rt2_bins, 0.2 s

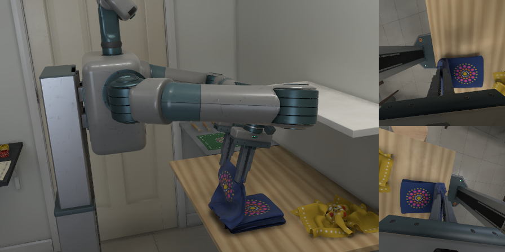R 416 -167 196, -26 -1 -97, -96 -3 26, 8. L 411 -24 195, -26 -1 -97, 97 2 -26, 7. Base. Camera -22 -1296 764, 23 93 -30, 97 -25 -5

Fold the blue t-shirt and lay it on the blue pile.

0 136 128 118 128 128 128 245 135 128 118 128 128 128 245 128 128 128
